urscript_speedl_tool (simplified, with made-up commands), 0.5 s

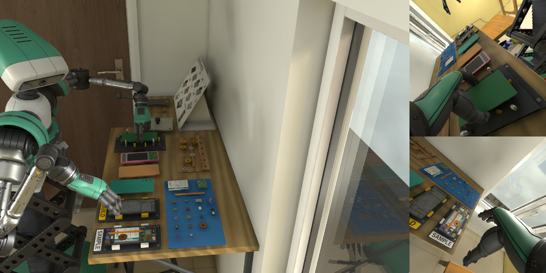R -297 732 872, 0 100 0, 99 0 14, 96, tips 15 -12 123, 21 106 124, 4 106 125, -13 107 122, -28 104 102. L -281 864 1557, 1 100 0, -13 0 99, 71, tips 16 -3 124, 23 -90 125, 7 -90 125, -10 -43 56, -22 -42 51. Base. Camera 1761, 1 48 88, 100 -3 0

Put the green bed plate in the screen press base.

right: speedl(in_tool([0.000, 0.000, 0.000, 0.00, 0.00, 0.00]), a=5)
right: rq_move(0)
right: set_thumb([0.000, 0.000, 0.000])
right: set_index([0.000, 0.000, 0.000])
right: set_middle([0.000, 0.000, 0.000])
right: set_ring([0.000, 0.000, 0.000])
right: set_little([0.000, 0.000, 0.000])
left: speedl(in_tool([-0.004, 0.003, 0.013, 0.00, 0.00, 0.04]), a=5)
left: rq_move(105)
left: set_thumb([0.000, 0.000, 0.000])
left: set_index([0.000, 0.000, 0.000])
left: set_middle([0.000, 0.000, 0.000])
left: set_ring([0.000, 0.000, 0.000])
left: set_little([0.000, 0.000, 0.000])
set_base([0.000, 0.000, 0.000])
